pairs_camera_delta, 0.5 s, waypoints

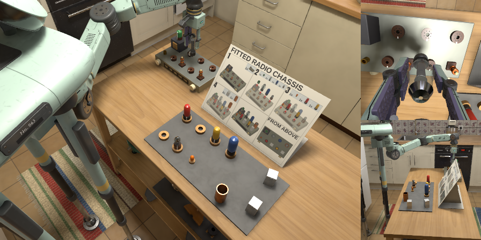R 56 -349 1233, 0 64 77, 73 52 -43, 40. Base. Camera 908, 0 -63 -77

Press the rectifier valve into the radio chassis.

position x=-4 y=-47 z=+65 rotation rx=+0.7 ry=-3.1 rz=-3.9 grip=-10
